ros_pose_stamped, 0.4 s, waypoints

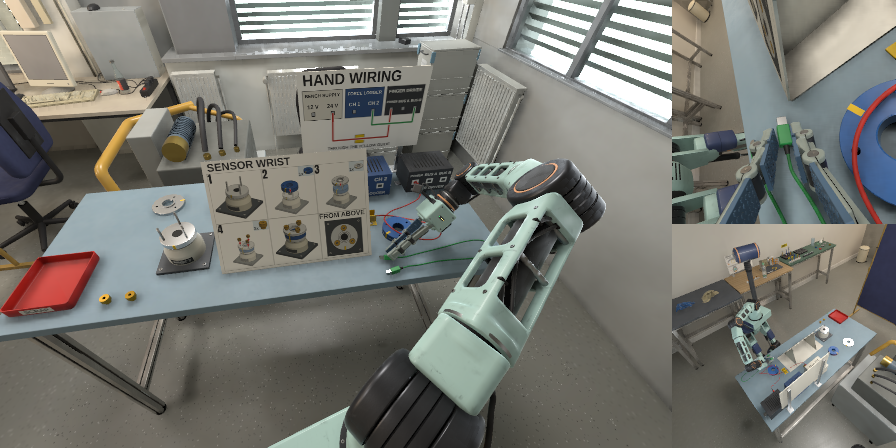R 422 -264 28, -3 76 -65, 84 -33 -43, 18. Base. Camera -5 102 666, 65 -28 -70, -40 -92 0
pose: {position: {x: 0.4223, y: -0.2641, z: 0.0285}, orientation: {x: -0.794, y: -0.439, z: -0.190, w: 0.375}}
gripper: {position: 0.0183}
base: {forward: 0.0000, left: 0.0000, turn_left: 0.000}

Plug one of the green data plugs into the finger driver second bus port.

pose: {position: {x: 0.4019, y: -0.2567, z: 0.0213}, orientation: {x: -0.769, y: -0.520, z: -0.308, w: 0.208}}
gripper: {position: 0.0185}
base: {forward: 0.0000, left: -0.0001, turn_left: 0.000}
